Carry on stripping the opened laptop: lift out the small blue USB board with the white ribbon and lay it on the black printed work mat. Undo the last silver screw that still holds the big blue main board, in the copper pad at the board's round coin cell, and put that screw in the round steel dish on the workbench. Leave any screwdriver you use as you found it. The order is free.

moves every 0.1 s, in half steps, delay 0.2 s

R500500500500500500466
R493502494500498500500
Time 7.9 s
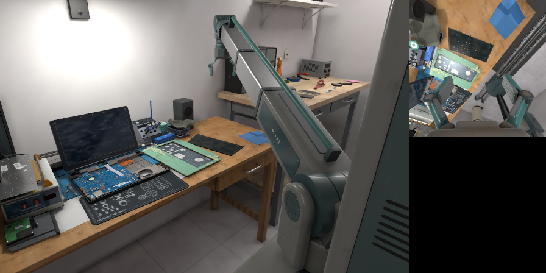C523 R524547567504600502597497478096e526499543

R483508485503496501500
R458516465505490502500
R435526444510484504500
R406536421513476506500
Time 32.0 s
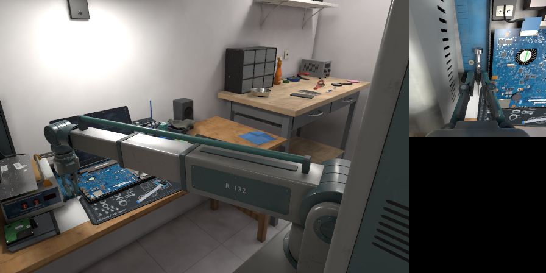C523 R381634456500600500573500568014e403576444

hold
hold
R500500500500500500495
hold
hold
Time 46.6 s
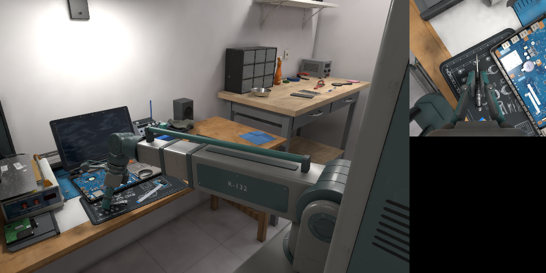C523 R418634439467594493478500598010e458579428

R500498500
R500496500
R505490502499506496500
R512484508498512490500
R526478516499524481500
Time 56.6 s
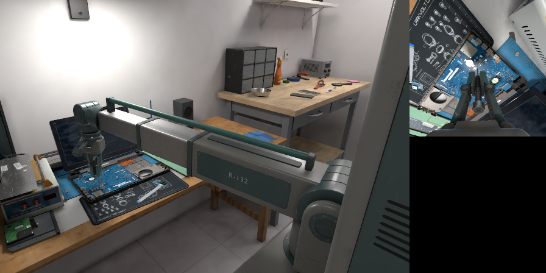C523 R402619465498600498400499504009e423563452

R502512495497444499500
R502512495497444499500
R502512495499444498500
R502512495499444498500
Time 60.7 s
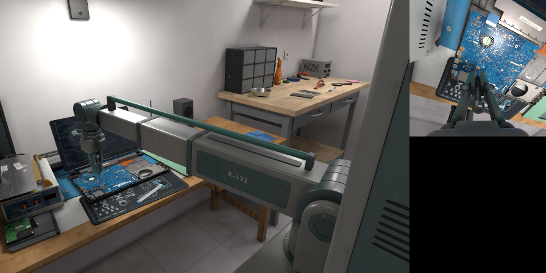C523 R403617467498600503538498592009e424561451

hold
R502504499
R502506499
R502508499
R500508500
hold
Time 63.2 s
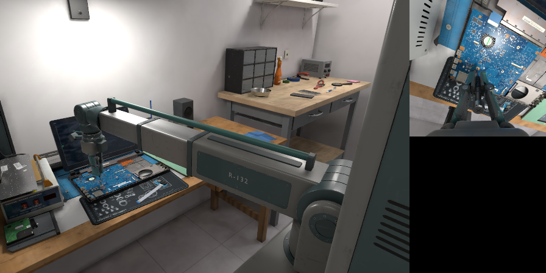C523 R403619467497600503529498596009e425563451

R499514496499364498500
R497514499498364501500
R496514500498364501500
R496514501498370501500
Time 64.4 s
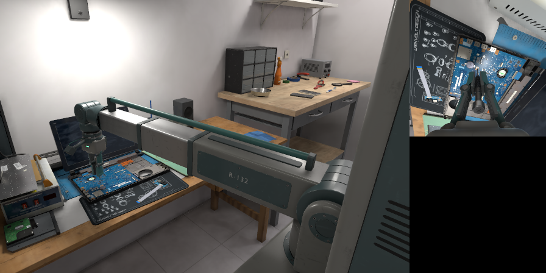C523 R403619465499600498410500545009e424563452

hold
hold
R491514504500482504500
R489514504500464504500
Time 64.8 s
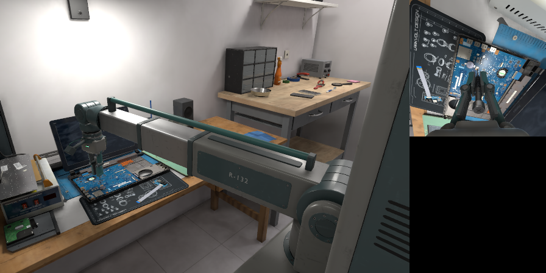C523 R403619465499600498410500544009e424563452

R488514503500450504500
R489514500500446504500
R489514500500444504500
R491514499500442506500
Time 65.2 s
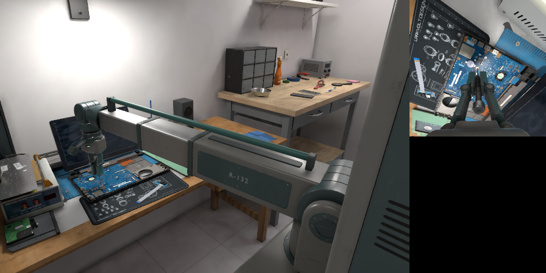C523 R403619466500600497404501528009e423563453

R490514497500442506500
R490514497500442506500
R492514497498442505500
R492514497498442505500
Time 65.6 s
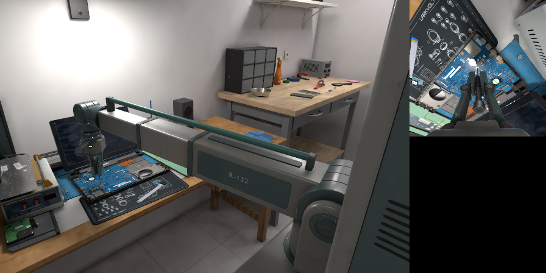C523 R403619465501600497400501497009e423563453

R491514495498442505500
R491514495498442505500
R493514494496442506500
R493514494496442506500
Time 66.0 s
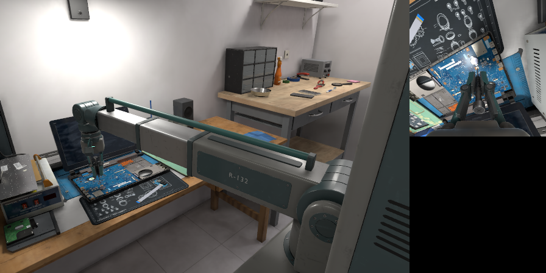C523 R404619465502600498406501467009e422563452

R493514494496444506500
R494514491495444504500
R494514491495442504500
R494514491495442504500
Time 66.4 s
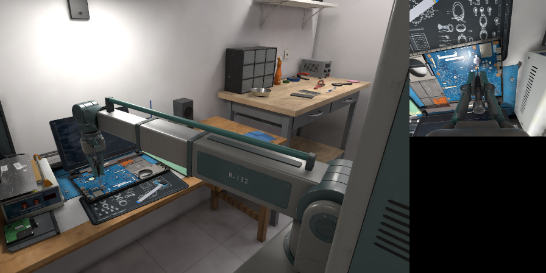C523 R404619465503600499420501440009e422563452

R496514491493442505500
R496514491493446503500
R496514491493460503500
hold
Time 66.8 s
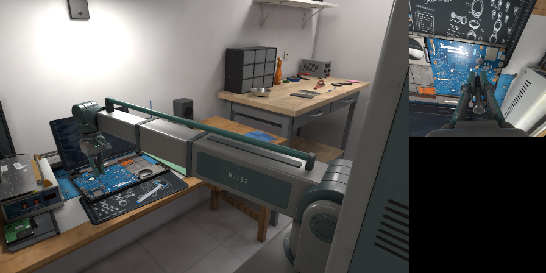C523 R404619465503600500443502418009e423563451

hold
hold
hold
hold
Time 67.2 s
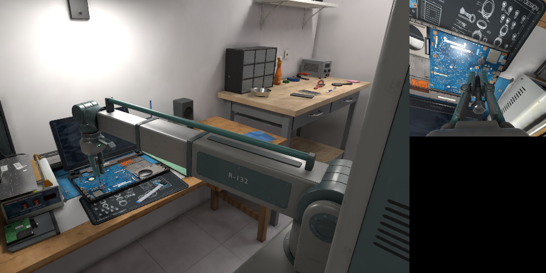C523 R404619465503600500454502411009e423563451

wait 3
R493514492493538503500
R491516493493576503500
R487516494493608505500
R485518495495620504500
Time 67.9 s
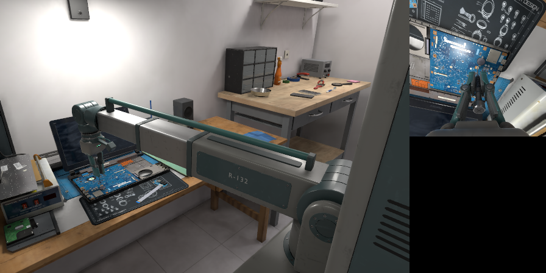C523 R404619465503600500451502413009e423563451

R484518498495624504500
R482520498496624506500
R482520498496622506500
R480520499498612507500
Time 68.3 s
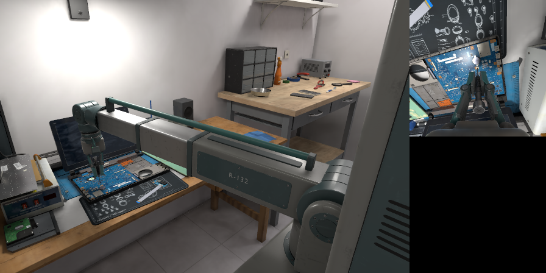C523 R404619465502600498409501458009e422563452

R478520500498584507500
R478520498498550507500
R478520498498524507500
R478520498497508508500
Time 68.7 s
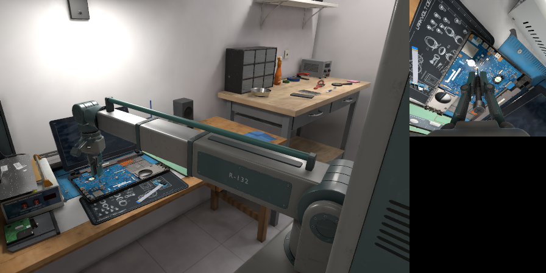C523 R403619465501600498402501520009e422563452

R477520496497494510500
R479520495497484510500
R479520495498484512500
hold
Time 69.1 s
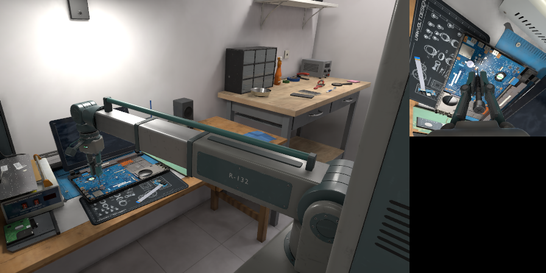C523 R402619465503600498405503530010e421563452

hold
hold
hold
hold
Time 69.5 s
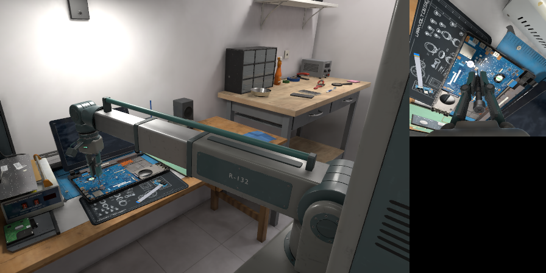C523 R402619465503600498403503524010e420563452

hold
hold
R481520497496482512500
R483520496496464512500
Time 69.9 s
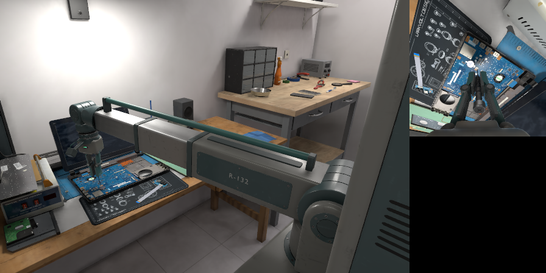C523 R402619465503600498403503524010e420563452

R483520496496452512500
R484520493496446512500
R484520493496446510500
R484520491496444510500
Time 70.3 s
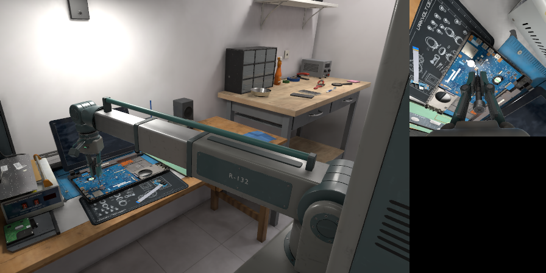C523 R402619465503600498401503511010e420563452

R484520491494444511500
R486520491494444511500
R487520488493444509500
R489520487493444509500
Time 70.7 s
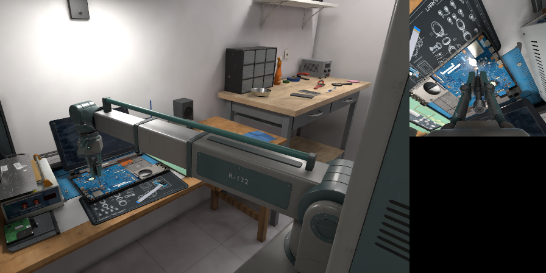C523 R403619464504600499402504482010e420563451

R489520487493444509500
R490520487491446510500
R492520484490446508500
R492520484490444506500
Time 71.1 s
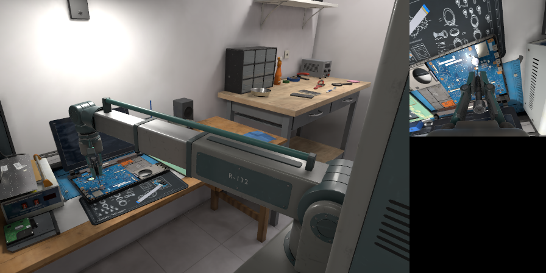C523 R403619464504600500411504454010e421563450

R493520483490444506500
R496520484487444505500
R498520484487444505500
R498520484487448505500
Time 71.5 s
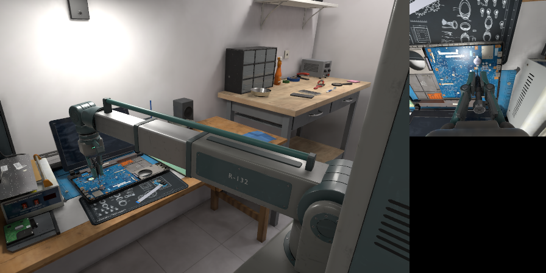C523 R403619464504600502429504430010e421563449

R498520484488462503500
R495520483488478503500
hold
hold
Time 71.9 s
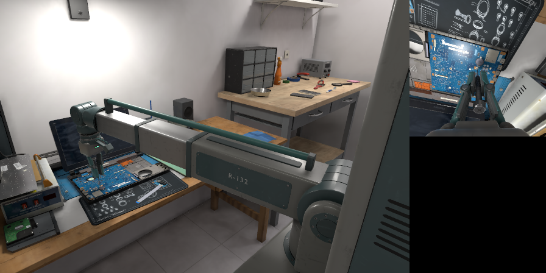C523 R404619464503600502450503413010e423563448

hold
hold
hold
R497520486487480501500
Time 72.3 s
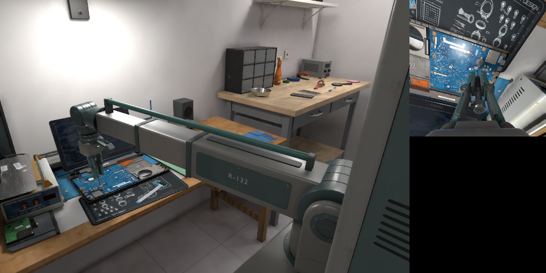C523 R404619464503600503453504412010e423563448

R498520490487462501500
R500520489487448501500
R503520490487444501500
R503520490489442500500
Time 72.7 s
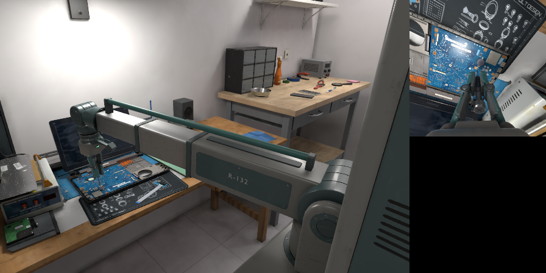C523 R404619464503600502463503407010e423563448

R504520490489442500500
R504520490490442497500
R505520491490442497500
R505520491490442496500
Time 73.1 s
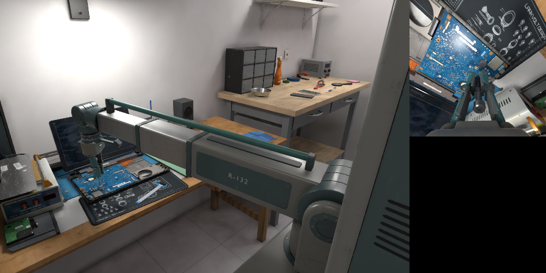C523 R405619464502600503493503400010e424563449

R506520493490442496500
R506520493491442495500
R509520494491442495500
R509520494493442494500
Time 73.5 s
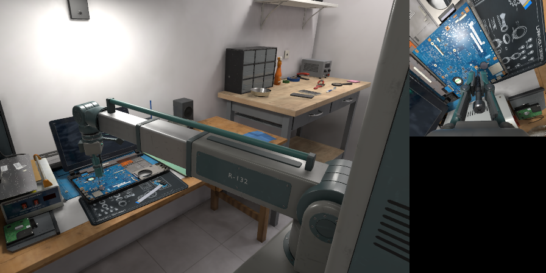C523 R405619465502600503524502403010e424563449

R509520496493442494500
R509520496493442492500
R507520497494444491500
R508520499494444491500
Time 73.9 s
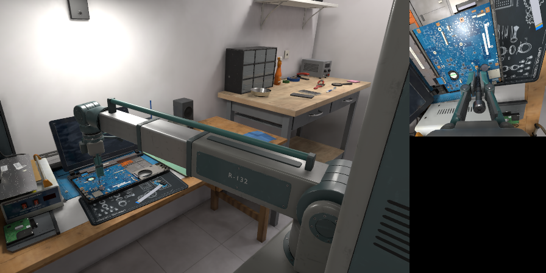C523 R405619465500600503553503415009e425563449

R508520499494444491500
R509518501497442493500
R509518501497442493500
R509518501499442492500
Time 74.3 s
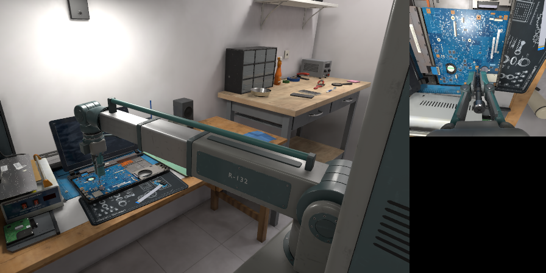C523 R405619466500600503576502435009e425563450

R508518503499442492500
R508518503499442492500
R508518503499442492500
R506518504499444492500
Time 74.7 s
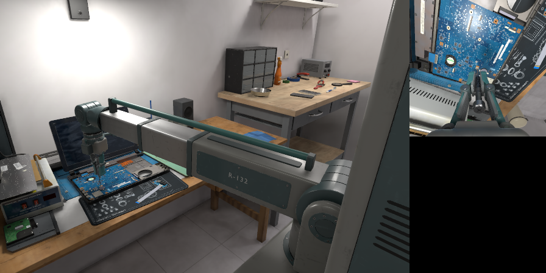C523 R405619466499600503593502462009e426563450

R506518504501444491500
R507518506501444491500
R507518506502442493500
R505518507502442493500
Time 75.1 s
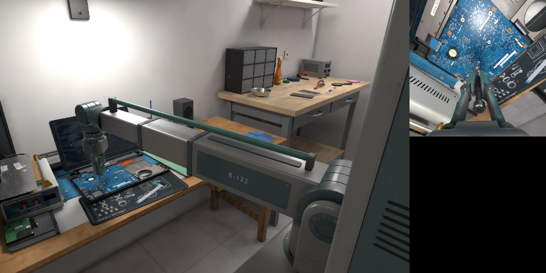C523 R404619467499600503600502492009e425563451

R505518507502442493500
R505518507503444492500
R503518507504444494500
R503518507504444494500
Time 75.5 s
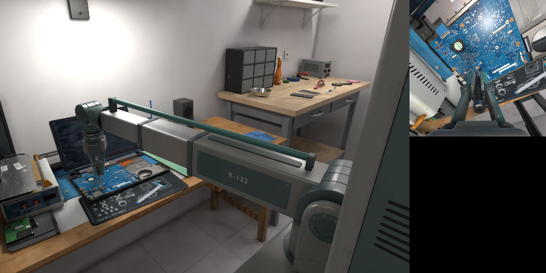C523 R404619467498600502597501524009e425563451

R503518507504442494500
R502518506504442494500
R502518506505446496500
R503518507503460497500
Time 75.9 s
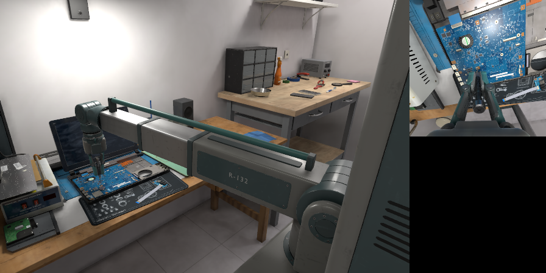C523 R403619467498600502585501552009e425563452

hold
hold
hold
hold
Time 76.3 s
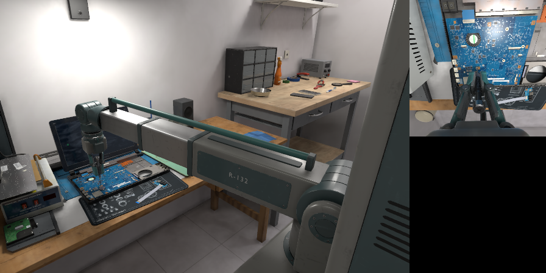C523 R403619467497600501573501569009e425563452

R501510502
R499502498
R499494496
R499488498503506497500
R502486499502544499500
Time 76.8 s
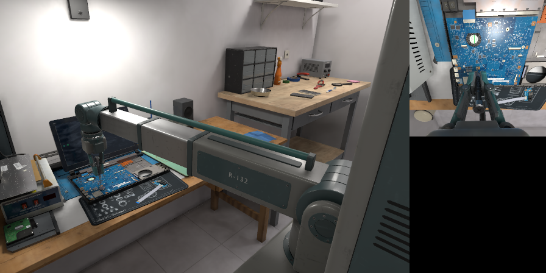C523 R403619467498600502572500569009e425563451

R503490501502586499500
R503496501500620500500
R504500500500634500500
R504500500500638500500
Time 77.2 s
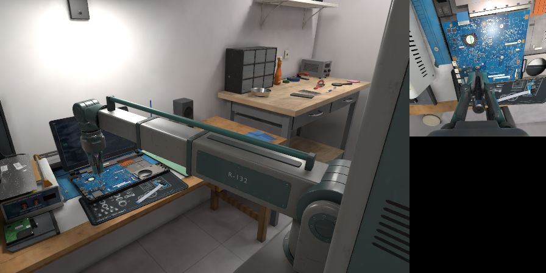C523 R403617467499600503584499554009e424561450

R504500500500638500500
R504500499500640500500
R504500499500640500500
R505500496500640500500
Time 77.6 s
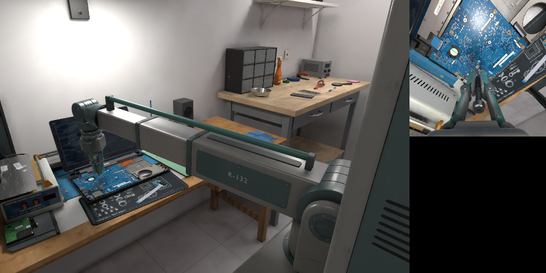C523 R404617467502600503598499482009e423561451

R503500497500640500500
R502500495500640500500
R500500496500640500500
R500500494500640500500
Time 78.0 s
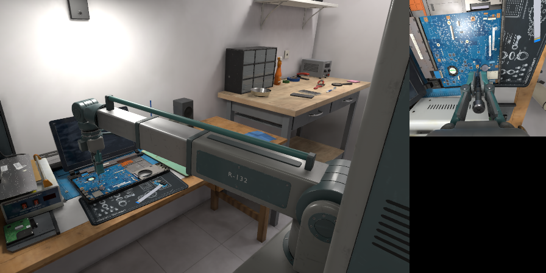C523 R405617466503600501557499418009e423561451

R500500494500640500500
R498500494498640501500
R499500496498640501500
R497500497500640500500
